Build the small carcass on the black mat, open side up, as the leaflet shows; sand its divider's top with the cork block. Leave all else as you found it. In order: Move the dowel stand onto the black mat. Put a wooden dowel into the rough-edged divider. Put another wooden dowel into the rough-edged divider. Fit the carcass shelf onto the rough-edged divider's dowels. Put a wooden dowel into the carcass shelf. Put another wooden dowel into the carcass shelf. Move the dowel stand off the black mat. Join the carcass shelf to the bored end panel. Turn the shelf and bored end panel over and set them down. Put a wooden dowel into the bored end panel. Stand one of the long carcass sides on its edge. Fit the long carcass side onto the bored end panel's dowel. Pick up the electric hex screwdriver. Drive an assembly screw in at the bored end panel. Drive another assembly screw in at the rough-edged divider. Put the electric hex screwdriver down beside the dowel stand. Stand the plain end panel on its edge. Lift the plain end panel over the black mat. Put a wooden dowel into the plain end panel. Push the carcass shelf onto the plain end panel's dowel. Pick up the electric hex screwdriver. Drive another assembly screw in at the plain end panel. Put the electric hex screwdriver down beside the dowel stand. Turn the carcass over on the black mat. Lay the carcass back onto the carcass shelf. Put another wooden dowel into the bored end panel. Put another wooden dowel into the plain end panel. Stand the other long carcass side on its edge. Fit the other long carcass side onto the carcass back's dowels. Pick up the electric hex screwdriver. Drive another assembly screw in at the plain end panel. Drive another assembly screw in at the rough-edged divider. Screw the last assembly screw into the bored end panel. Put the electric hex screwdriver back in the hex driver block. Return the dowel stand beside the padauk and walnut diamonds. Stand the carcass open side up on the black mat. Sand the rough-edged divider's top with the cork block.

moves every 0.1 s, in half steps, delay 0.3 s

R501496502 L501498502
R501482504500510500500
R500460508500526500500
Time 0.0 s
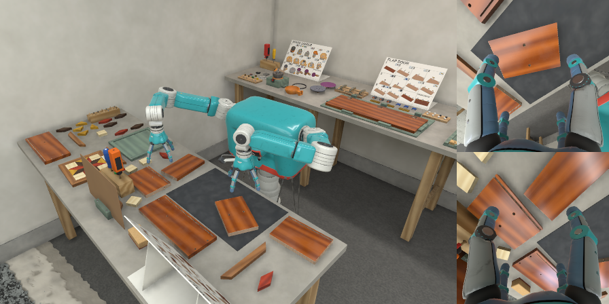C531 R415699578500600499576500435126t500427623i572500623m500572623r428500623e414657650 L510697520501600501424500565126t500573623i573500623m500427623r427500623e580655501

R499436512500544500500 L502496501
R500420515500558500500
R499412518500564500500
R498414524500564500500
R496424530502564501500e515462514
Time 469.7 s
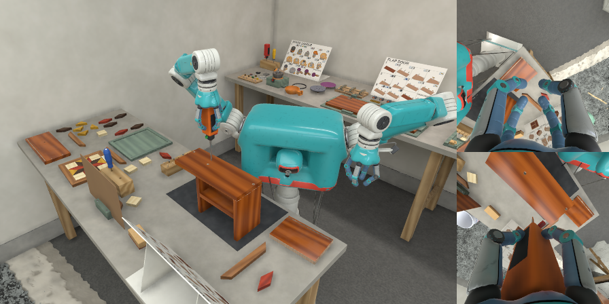C531 R481619496500600500570500428035t500474622i526500622m500523622r478500622e455594557 L599652461500600500575500434029t500521623i522500623m500479623r478500623e664606493

Rm499456460
Rm499456460
Rm499456460
Ri455500463m499456460
R501492502m499456460 L501494502
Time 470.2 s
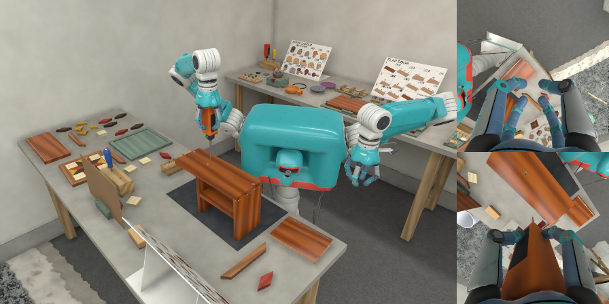C531 R481619496499600500570500428035t500474622i526500622m500523622r478500622e455594557 L599652461500600500575500434029t500521623i522500623m500479623r478500623e664606493

R501484502m499456460e488504489 L501486502e502500494
R501474502m499456460e480502480 L501476502e505494489
R499468502m499456460e480492480 L502470501e505484489
R499460504m499456460e484482483 L501460502e503474490
R501450504m499456460r542500465e490476483 L501452502e500468492
R501442502m499456460e498470485 L501446502e498468493
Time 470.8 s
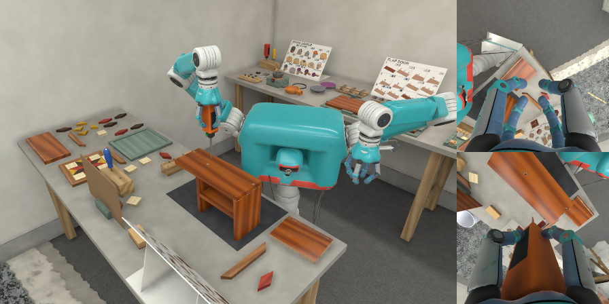C531 R481615496499600500570500428035t500474622i526500622m500523622r478500622e452593554 L599649461500600500575500434029t500521623i522500623m500479623r478500623e665604491

R502448501m499456460e500464492 L499450502e500468494
R502454501m499456460e501460498 L499454502e500466494
R499454502m499456460e500458500 L501456502e501464496
R499450504m499456460e503454503 L501454502e501464496
R501454502m498456460e502458501 L501456502e501464496
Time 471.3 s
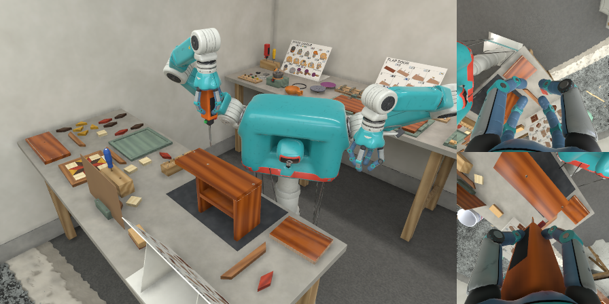C531 R481602496500600500570500428035t500474622i526500622m500523622r478500622e451584551 L599636461500600500575500434029t500521623i522500623m500479623r478500623e665595489

R501456502m498456460e500460500 L501458502e499464496
R501454502m498456460e502458501 L499456502e499466496
R501454502m498456460e500460500 L499456502e499466496
R501454502m498456460e500460500 L501458502e499466496
R499454502m498456460e502458501 L502456501e499464496
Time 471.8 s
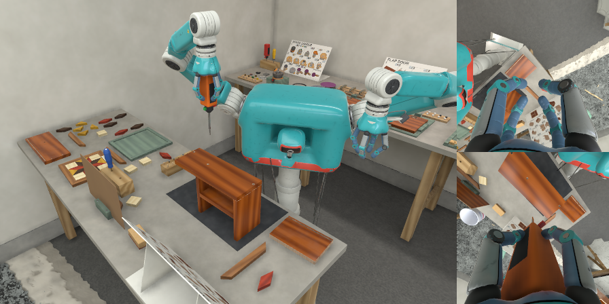C531 R481591496499600500570500428035t500474622i526500622m500523622r478500622e451572551 L599624461500600500575500434029t500521623i522500623m500479623r478500623e665585488

R499454502m498456460e502458501 L500454500e499464496
R501454502m498456460e502458501 L499456502e499466496
R501456502m498456460e500460500 L501458502e501466496
R501456502m498456460e499462498 L501458502e501466496
R501456502m498456460e499460498 L501458502e502466494
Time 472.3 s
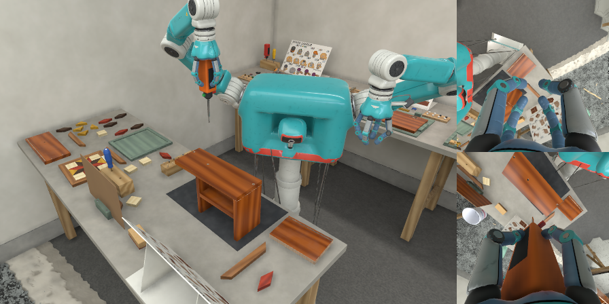C531 R481579496499600500570500428035t500474622i526500622m500523622r478500622e452561551 L599612460500600500575500434029t500521623i522500623m500479623r478500623e665575487

R501454502m498456460e500458500 L501456502e500466494
R499454502m498456460e502458501 L501456502e500466494
R501454502m498456460e500460500 L501456502e500468494
R501458502m498456460e498460499 L501458502e500468494
R501466502m498456460e496464501 L499466502e502472492
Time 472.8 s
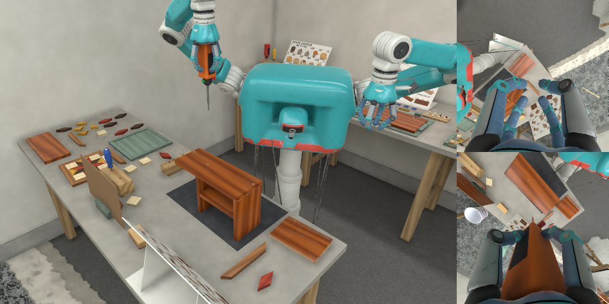C531 R481568496499600500570500428035t500474622i526500622m500523622r478500622e451549551 L599601460500600500575500434029t500521623i522500623m500479623r478500623e665566486

R499474502m498456460e496472501 L499476502e502480492
R501482502m498456459e498484501 L501486502e500494492
R501490502m498456459 Le498504493
Rm498456460
Rm498456460
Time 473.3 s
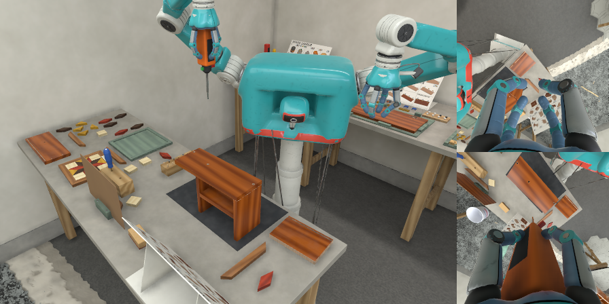C531 R481560496499600500570500428035t500474622i526500622m500523622r478500622e451541551 L599593460500600500575500434029t500521623i522500623m500479623r478500623e665560484

Rm498456460
Rm498456460
Rm498456460 B497500497
Rm498456460 B487500489
Rm498456460 B473501475
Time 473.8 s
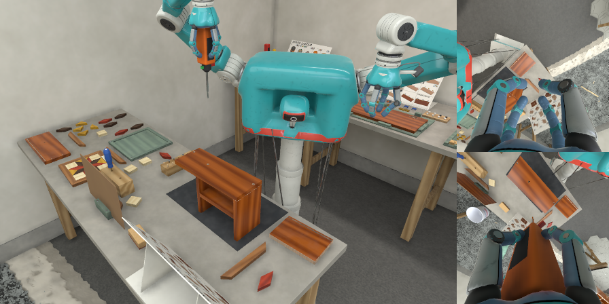C531 R481559496499600500570500428035t500474622i526500622m500523622r478500622e451541551 L599593461500600500575500434029t500521623i522500623m500479623r478500623e665560483

R503492519m498456460 L502492515 B460501463
Rm498456460 B451500456
Rm498456460 B446499449
R501496498m498456460 L501500498 B446498443
Rm498456460 B451498442
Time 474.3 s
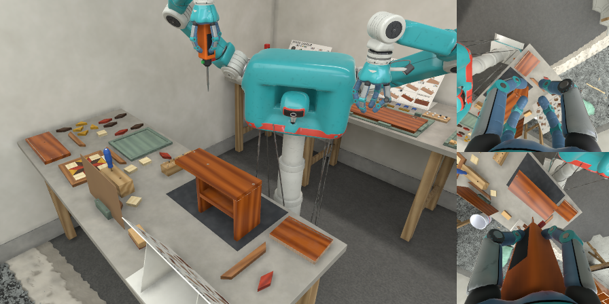C531 R481559520500600500563500422035t500474622i526500622m500523622r478500622e456541578 L595592474500600500569500428029t500521623i522500623m500479623r478500623e664560491

Rm498456460 B460499445
Rm498456460r542500466 B473498455
Rm498456460 B487497468
R497498489m498456460
Rm498456460
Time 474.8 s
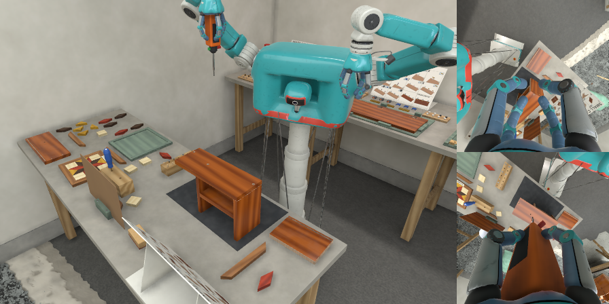C531 R484559554499600499553500415035t500474622i526500622m500523622r478500622e465541614 L591592494500600499559500419029t500521623i522500623m500479623r478500623e660560501

R503496497m498456459 L504498499
Rm498456459
Rm498456460
Rm498456460
Rm498456460
